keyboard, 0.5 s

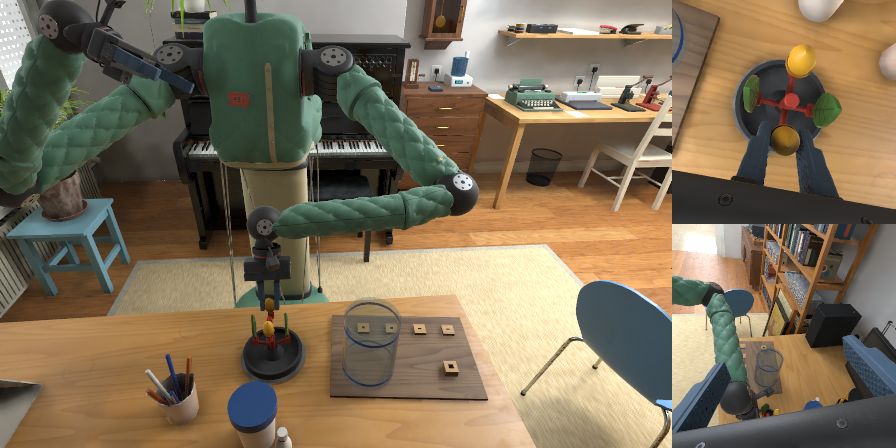R -297 154 709, 89 37 -25, -9 -39 -92, 110. L -155 686 676, 3 93 -37, -99 0 -10, 24. Camera 840, 1 55 84, 100 -2 0

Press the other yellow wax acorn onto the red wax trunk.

L> f12 x24
